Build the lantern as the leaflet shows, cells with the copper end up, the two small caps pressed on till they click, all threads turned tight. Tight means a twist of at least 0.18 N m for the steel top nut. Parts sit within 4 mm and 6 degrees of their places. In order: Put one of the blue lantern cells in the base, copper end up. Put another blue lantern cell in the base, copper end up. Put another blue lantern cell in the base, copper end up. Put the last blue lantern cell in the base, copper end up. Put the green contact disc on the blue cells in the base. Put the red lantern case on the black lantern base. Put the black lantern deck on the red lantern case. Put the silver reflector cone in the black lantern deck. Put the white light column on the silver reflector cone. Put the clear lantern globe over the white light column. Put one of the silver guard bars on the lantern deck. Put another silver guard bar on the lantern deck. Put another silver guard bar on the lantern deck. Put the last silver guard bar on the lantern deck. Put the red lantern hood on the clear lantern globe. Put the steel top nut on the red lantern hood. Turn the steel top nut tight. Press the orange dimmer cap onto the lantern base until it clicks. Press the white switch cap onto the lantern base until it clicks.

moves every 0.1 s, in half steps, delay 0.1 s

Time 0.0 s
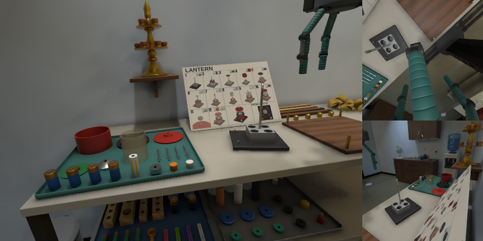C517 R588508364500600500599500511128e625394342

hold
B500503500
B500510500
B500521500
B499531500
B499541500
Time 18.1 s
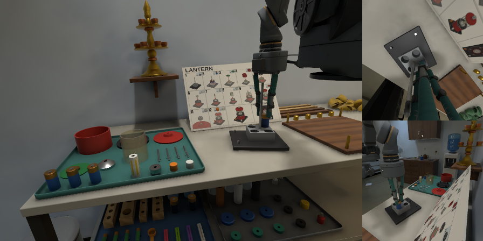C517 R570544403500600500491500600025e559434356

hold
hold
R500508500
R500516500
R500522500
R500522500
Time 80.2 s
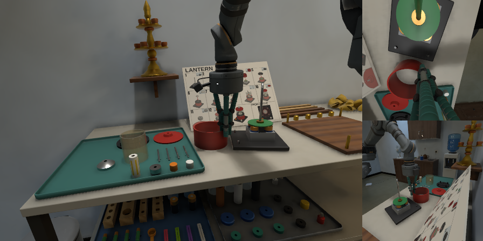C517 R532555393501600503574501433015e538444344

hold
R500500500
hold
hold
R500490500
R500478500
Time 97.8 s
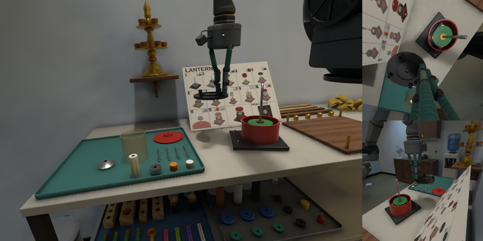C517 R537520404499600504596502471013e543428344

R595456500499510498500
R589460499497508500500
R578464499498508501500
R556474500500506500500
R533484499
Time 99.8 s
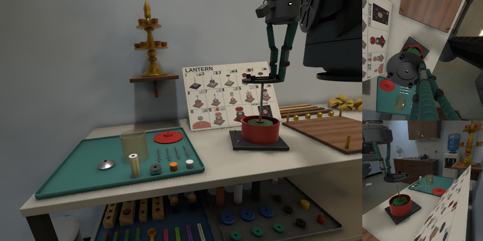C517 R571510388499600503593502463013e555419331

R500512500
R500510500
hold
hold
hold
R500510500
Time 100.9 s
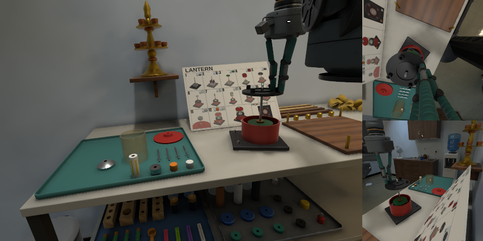C517 R571523388499600503593502463013e556423336

R500568500502500499500
R500566500e507530520
R500552500e506528515
R500538500
R500524500
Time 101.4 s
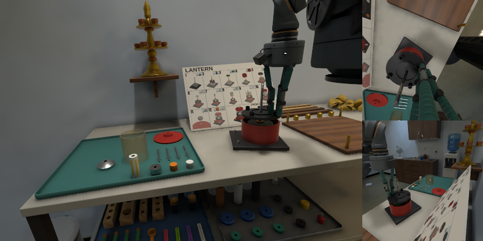C517 R571540388500600503593501463013e558430341

R500516500
hold
hold
hold
R500500500500500500510
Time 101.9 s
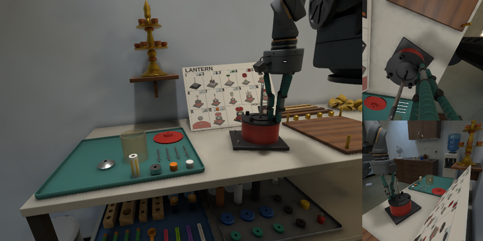C517 R571543388500600503593501463013e558431342

R500500500500500500508
hold
hold
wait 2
R500488500
R500470500
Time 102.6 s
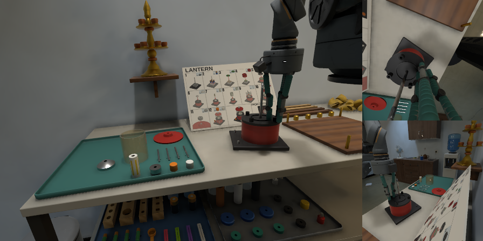C517 R571542388500600503593501463021e558430341

R500444500
R499422498
R499406498
R494398499498500501540
R479408498498498501540
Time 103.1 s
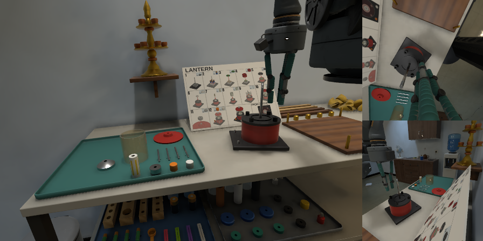C517 R570523388500600504593502463021e555421333

R461426496497496500540
R434454493497496500500
R412482489497494500500
R399506488498492501500
R396522487500492500500
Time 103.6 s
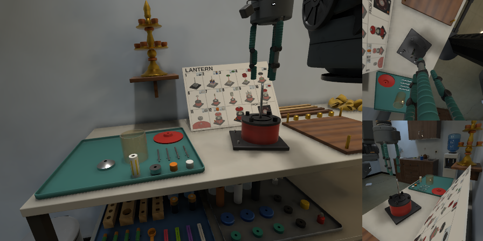C517 R554509386500600503594501467057e547419327

R396528487500492500500
R395526486498492501500
R393524487498492501500
R394526488501492502500
R396526487501492502500
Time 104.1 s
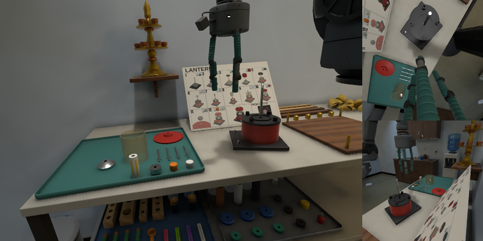C517 R523517382501600502597500474061e536422327

R396526487500492503500e453528503
R394526488498492501500
R396526487500492500500
R394526488501492502500
R396526487501492502500
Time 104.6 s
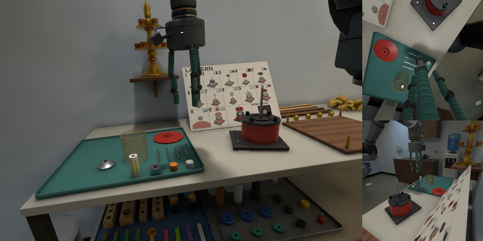C517 R497524379501600501598499481061e521430329

R397526489500492503500
R395526490500492503500
R395526490500492503500
R395526490501492502500
R395526490501492502500
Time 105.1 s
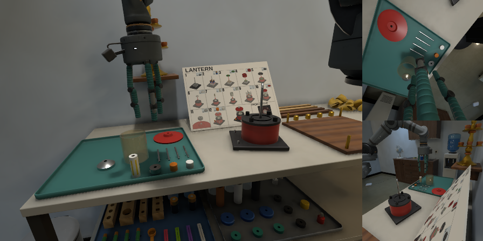C517 R469531375501600500599499488061e504442333

R394526491500490503500
R397530492501492504500
R403538494501492504500
R425552494500494503500
R451562500500496503500
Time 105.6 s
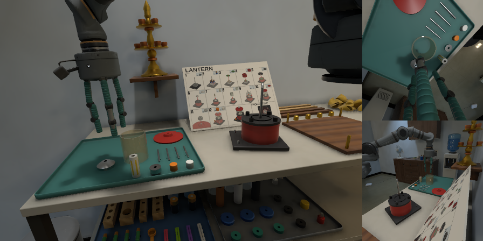C517 R442540372502600500600498496061e488462339

R475552503
R489534505
R496516505
hold
hold
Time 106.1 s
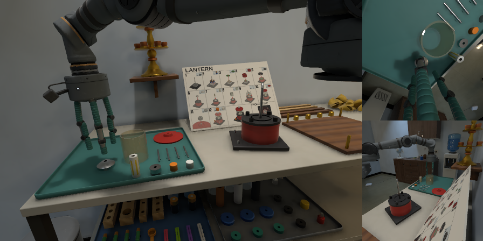C517 R438550372501600500600499497061e486469340

hold
R500510500
R500522500
R500536500
R499544498
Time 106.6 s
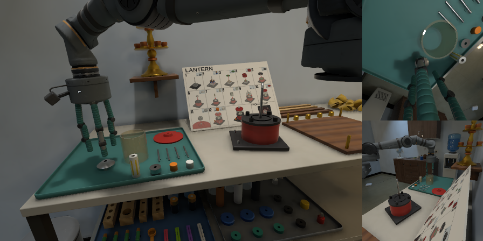C517 R437553372500600500600500497061e486471340

R499544498
R497534500
R498526501
R498520501
hold
